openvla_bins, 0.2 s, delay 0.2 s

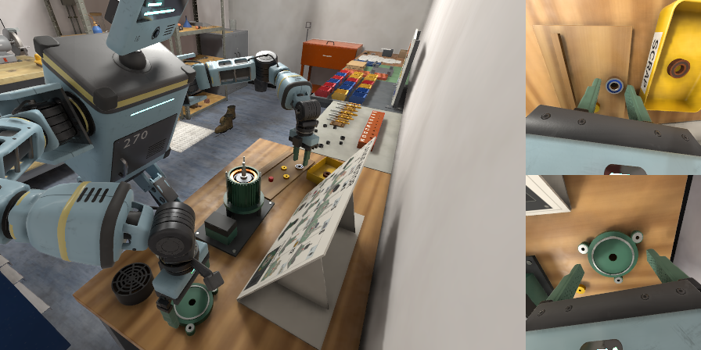R -157 260 546, -3 81 58, -36 54 -77, 107. L 151 -59 1014, -4 82 58, 64 46 -61, 42. Base. Camera 579, 4 -81 -58

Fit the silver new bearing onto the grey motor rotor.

128 128 128 128 128 128 248 128 134 131 128 128 128 106 128 128 128
